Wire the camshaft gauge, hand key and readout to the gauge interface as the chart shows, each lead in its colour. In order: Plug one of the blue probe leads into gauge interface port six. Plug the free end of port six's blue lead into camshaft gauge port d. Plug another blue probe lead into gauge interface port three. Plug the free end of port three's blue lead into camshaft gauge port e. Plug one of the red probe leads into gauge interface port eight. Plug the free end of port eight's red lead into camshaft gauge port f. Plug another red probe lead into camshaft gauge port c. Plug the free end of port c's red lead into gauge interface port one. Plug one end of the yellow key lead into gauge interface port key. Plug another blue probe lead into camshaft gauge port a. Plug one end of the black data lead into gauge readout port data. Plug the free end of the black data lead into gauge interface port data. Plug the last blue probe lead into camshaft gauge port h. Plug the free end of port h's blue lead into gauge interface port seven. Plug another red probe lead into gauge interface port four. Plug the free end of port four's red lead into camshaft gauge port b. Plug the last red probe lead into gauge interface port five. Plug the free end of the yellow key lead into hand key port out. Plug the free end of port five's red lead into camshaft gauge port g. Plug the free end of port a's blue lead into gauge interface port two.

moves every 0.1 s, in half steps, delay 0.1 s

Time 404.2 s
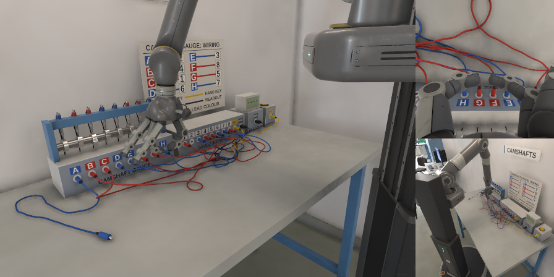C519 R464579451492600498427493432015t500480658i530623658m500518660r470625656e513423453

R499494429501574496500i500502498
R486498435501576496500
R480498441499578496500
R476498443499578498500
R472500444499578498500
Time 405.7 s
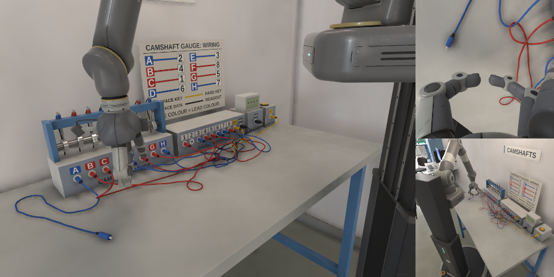C519 R447578404501600501485499599014t500480658i530623659m500518660r470625657e493423391

R469508441499574503500
R470514430499552503500
R470518426501528502500
R476520436500512500500
R485518456
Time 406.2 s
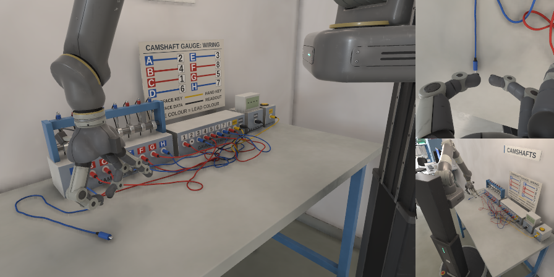C519 R439581386500600500541500591014t500480658i530623659m500518660r470625657e492430372

R494512481
hold
hold
R500498500
R498504501
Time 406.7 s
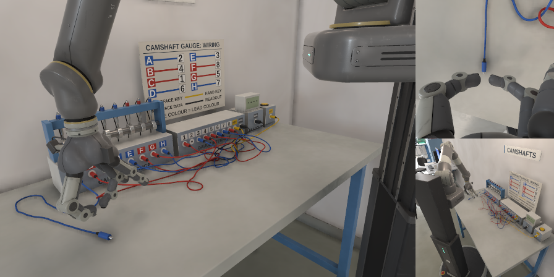C519 R437584380500600500542500591014t500480658i530623659m500518660r470625657e492434369

R492524503
R486546507500498500500
R484554508
R488548508
R493536504
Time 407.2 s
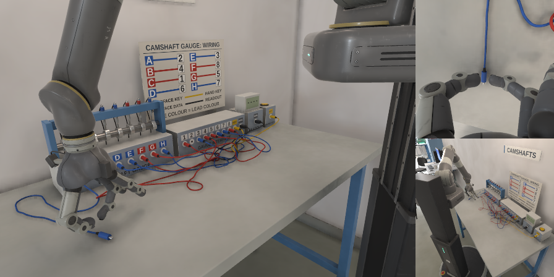C519 R434594381501600500541500591014t500480658i530623659m500518660r470625657e488441370

R497528503
R498520501
R500514500
R500506500
hold
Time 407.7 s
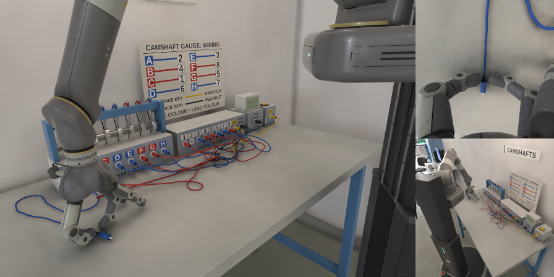C519 R433600381500600500541500591014t500480658i530623659m500518660r470625657e486448371

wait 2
R500500500t500505500i500502498m500495500
R500502500
Rm500495500
R501500497t500504500m500495500
Rt500504500m500495500
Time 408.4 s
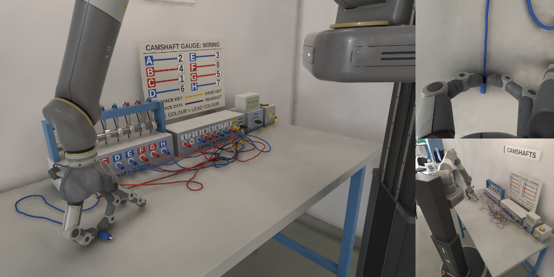C519 R433600381500600500541500591005t500484658i530622659m500513660r470625657e486448371

R500500500t500504500m500495500
R499498503t500504500
R499496503t500500499m500497498r500499501
R500492500t500502497i500499500m500494496r500495504
R500486500t500503497i500497503m500493495r500493506
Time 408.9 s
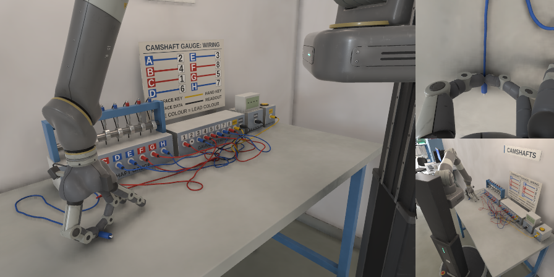C519 R433600381500600500541500591000t500488659i530622660m500510661r470625657e486448371

R500478500t500505497i500495504m500492495r500493506
R500472500i500495504m500493497r500492506
R502470499t500504498i500494505m500494497r500492506
R501472502i500494504r500492506
R501484502r500492505
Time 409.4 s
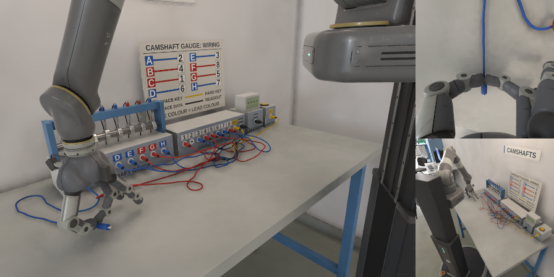C519 R433594381500600500541500591000t500487658i530614666m500509660r470614666e488443370

Ri500496502r500493504
R499500498i500495503
R500500500i500493504r500495503
R503496501i500493504r500494503
R508472510
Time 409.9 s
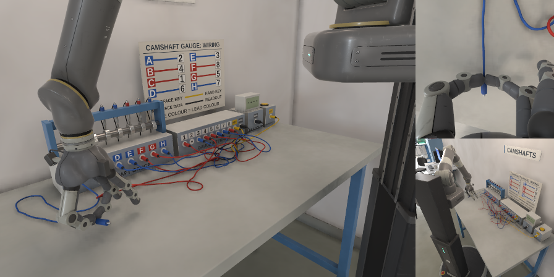C519 R433592381500600500541500591000t500487658i530607670m500509660r470605671e488441370

R518448521i500496502
R543440538500494500500i500497501m500493496r500497501
R566446549500486500500i500497501
R581466553502464499500i500497501r500498501
R592484553503442501500t500505498i500497501m500492496r500499501
